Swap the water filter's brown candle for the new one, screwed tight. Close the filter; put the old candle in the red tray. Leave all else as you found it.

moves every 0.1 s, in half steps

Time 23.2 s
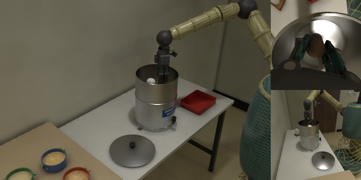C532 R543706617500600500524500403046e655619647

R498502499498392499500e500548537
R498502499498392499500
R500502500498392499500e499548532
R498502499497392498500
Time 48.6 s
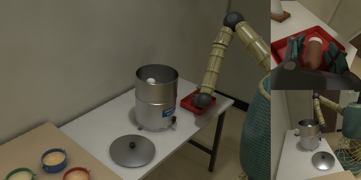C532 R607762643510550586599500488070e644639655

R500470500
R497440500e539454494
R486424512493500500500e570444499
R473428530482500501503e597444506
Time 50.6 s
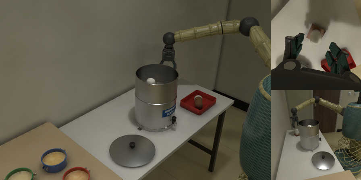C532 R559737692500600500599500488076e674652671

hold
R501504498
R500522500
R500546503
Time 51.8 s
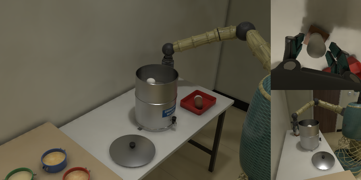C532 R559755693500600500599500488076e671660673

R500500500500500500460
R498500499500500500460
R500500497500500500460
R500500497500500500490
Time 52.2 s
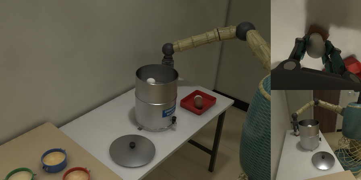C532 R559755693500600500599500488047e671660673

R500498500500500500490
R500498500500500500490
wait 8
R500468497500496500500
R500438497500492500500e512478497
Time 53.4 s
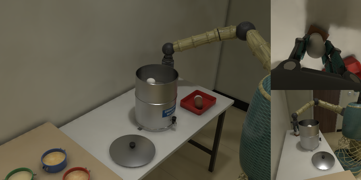C532 R559753693500600500599500489046e672659673

R499412494500484500500e516472495
R498400493500478500500e514464491
R497396490500470500500e513462489
R496398482500464500500e508464489
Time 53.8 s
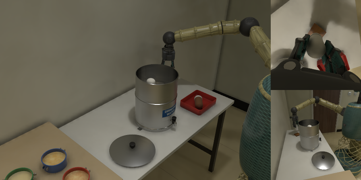C532 R559732691500600500600500506046e675651671

R495404476501464498500e504466488
R492406470500464497500e502468487
R492408464498464499500
R490412460500464500500
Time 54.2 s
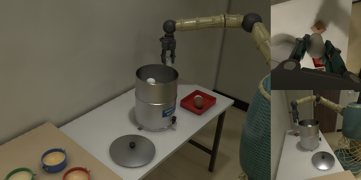C532 R558712685500600500594500534046e676644668

R488416452500464500500
R487420446498464499500e493472485
R486424441498462499500e489478487
R484428437500462500500e489474485
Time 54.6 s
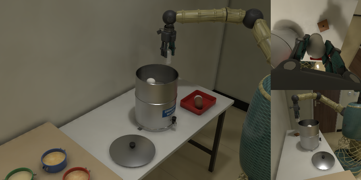C532 R555694673500600500581500559046e675637665

R484434431500464500500e486472482
R481438424498464499500e481474481
R481444421498464499500e480476480
R482448420500464500500e480476480
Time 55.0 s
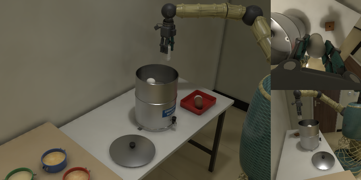C532 R551681657500600500561500579046e671631661

R481452417500464500500e477480481
R481458414498464499500
R479470410498462499500
R478480407499462502500
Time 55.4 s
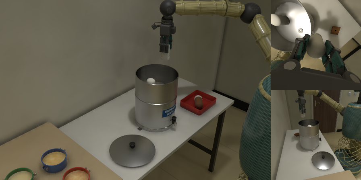C532 R548673641501600500540500592046e665627656

R481502411499464502500e468498489
R481528417498464499500e465512497
R486560435498464499500e469524505
R488582452498464499500e476534512
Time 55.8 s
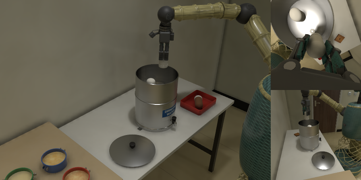C532 R543678621500600501509499600046e658628655

R494594471499470502500e483542520
R498598486499476502500e489544522
R501582496498484499500e493538517
R501554498500492500500e495526511
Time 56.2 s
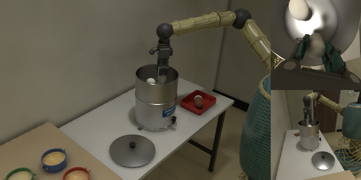C532 R543698617500600500490500600046e655637658

R501526498
R501506498500498500500
R500498500
hold
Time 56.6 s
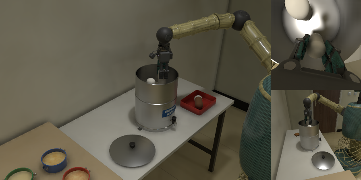C532 R543702617500600500488500599046e654639659

hold
hold
R501508498
R503520500
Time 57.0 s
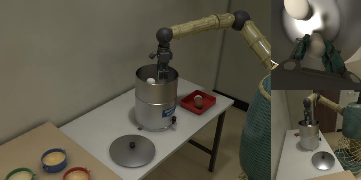C532 R543703617500600500488500599046e654639659

R502524501
R500522500500508500500
R498514499500546500500e500494497
R498508499502586501500e503478490
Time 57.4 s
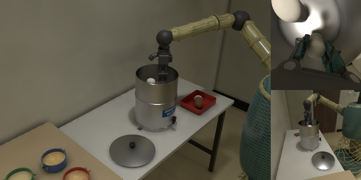C532 R543706617500600500512500599046e654639659

R500508500502604501500e503466482
R500508500502606501500e503464480
R500508500503606500500e499464477
R500508500503608500500e498462476
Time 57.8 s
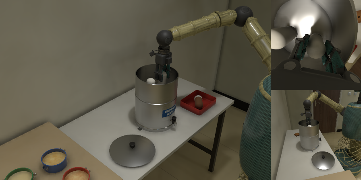C532 R543706617500600499580501561046e655631655

R500508500503608500500e497458473
R500508500503608500500e497456470
R500508500501608498500e495456466
R500508500501606498500e494456464
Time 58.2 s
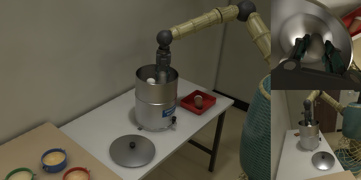C532 R543706617499600499599500485046e655622649

R500508500501608498500e494456461
R500508500503608500500e492454457
R500508500503608500500e491452454
R500508500501608498500e489452450
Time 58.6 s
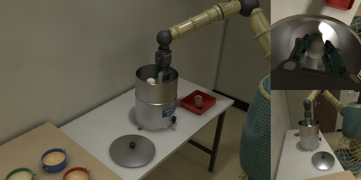C532 R542706617499600499565500424046e654612641

R500508500503608500500e487452446
R501508498503608500500e485452442
R501508498503608500500e483452435
R501506498501606498500e481452431
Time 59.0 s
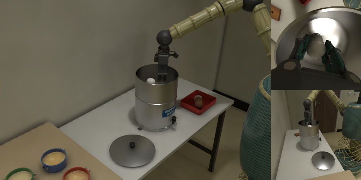C532 R542706617499600499480499402046e652602629

R501506498501606498500
R501506498504608498500e475458422
R500506497504608498500
R500506497502606497500
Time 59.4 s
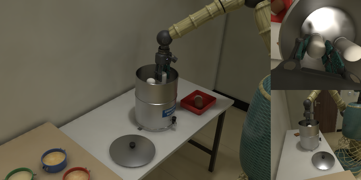C532 R542706617499600499421499439046e649593614

R500504497502606497500e468466412
R500500497502608497500
R500498497502608497500e465474405
R500496497502608497500
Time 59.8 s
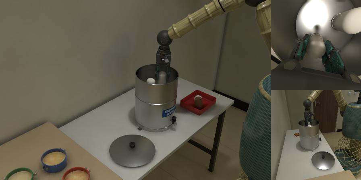C532 R542707617499600499401499516046e643586595

R500494497502606497500e462486403
R498490496502606497500
R498488496502606497500e461496404
R498486496501604498500e463502411
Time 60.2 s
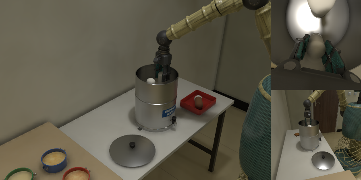C532 R542707616500600500451500587046e635584575

R498486496500600500500e472504430
R498486496502594501500e485502459
R498484496502564501500e497498483
R498484496502526501500e502496494
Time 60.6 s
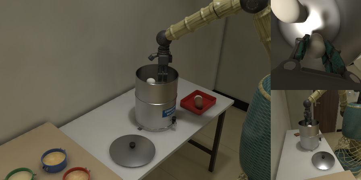C532 R542707616500600499507501600046e631585566

hold
hold
R498486496502500501516
hold
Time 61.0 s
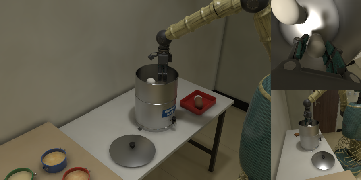C532 R542706616500600500508500600053e631585566

hold
hold
R500502503500496500500
R500500500500466500500
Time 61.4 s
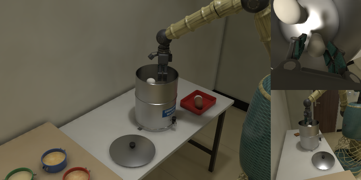C532 R542705616500600500507500600063e631585565

R501500498498424499500
R502502501498402499500e536498586
R500502503498396499500
R500500500500394500500
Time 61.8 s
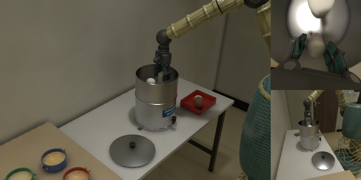C532 R542705616500600500435500576063e638584581

R498500499500394500500e534510592
R500500500498396499500
R502502501498394499500
R500502500498394499500e531528587
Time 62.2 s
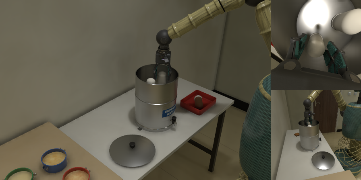C532 R542705616500600501400500505062e644587600

R500500497498396499500
R502500501497396500500
R500500500497394500500e523540581
R500502500498394499500
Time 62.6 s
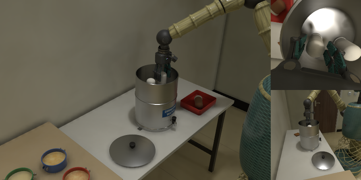C532 R542705616500600500427500431063e650595618

R500502500498396499500e514546572
R498500499498394499500
R500500500500394500500e511548563
R500502500500396500500
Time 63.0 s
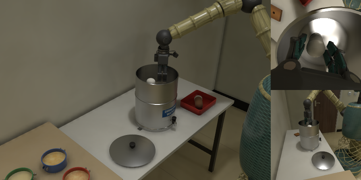C532 R542705616500600501499501400063e653605633

R501502498498394499500e507550555
R500502497498394499500
R498502499498396499500e504548545
R500500500498396499500
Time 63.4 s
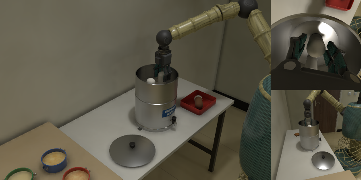C532 R542706616500600500572500430063e654616644

R500500500498396499500e504546538
R501500498498394499500
R500502500498394499500e501546533
R498500499497394500500
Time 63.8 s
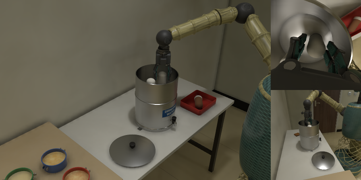C532 R543706617500600500600500503062e655626651

R500502500497396500500e500542527
R501500498500394500500e498542526
R500500497500392500500
R498502499498394499500e497538520
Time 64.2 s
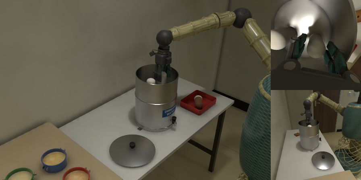C532 R542706617500600500566500575062e654634657

R500502500498394499500
R500502500500396500500e497536518
R500500497500396500500
R500500500498426499500e496528512
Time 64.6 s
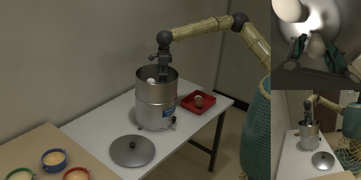C532 R542706617500600500495500600062e654642661

R500498500498470499500
R500500500500494500500
R500500497500500500460
R501500498500500500460
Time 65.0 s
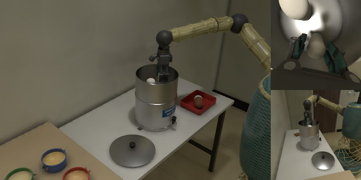C532 R543706617500600500488500599059e653644661

R500500500500500500460
R500498500500502500460
R498500499500502500490
R498500499500532500490
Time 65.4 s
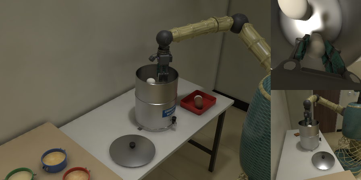C532 R543706617500600500489500599046e654644661

R498500499502576501490e503476490
R500500497502600501500
R500500497502604501500e503464482
R500500497503606500500
